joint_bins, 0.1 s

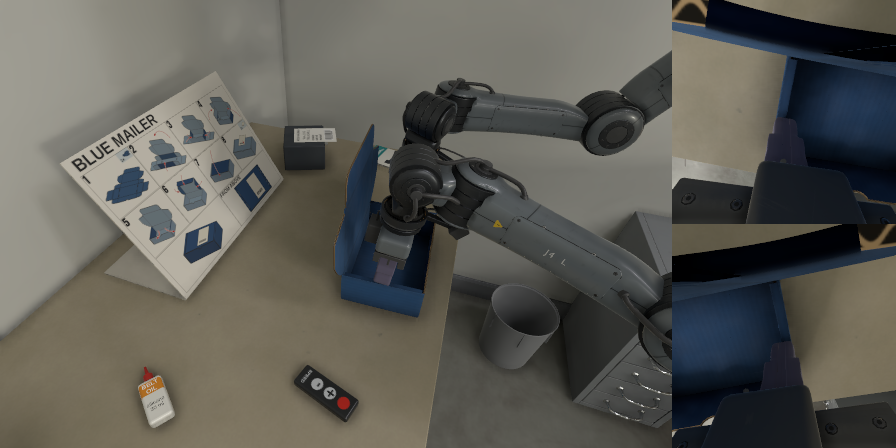R joints 32 -9 -11 66 -54 -96 65, 569 -56 81, 11 -4 -99, 4 -100 5, 0. L joints 24 1 -23 81 34 -100 -10, 559 153 81, 11 4 -99, 4 -100 -3, 0. Torso joints 541. Base. Camera 499 599 582, 24 -71 -66, -94 -33 2

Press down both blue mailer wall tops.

128 129 126 127 129 130 128 0 127 128 129 127 128 129 128 1 128 128 128 128
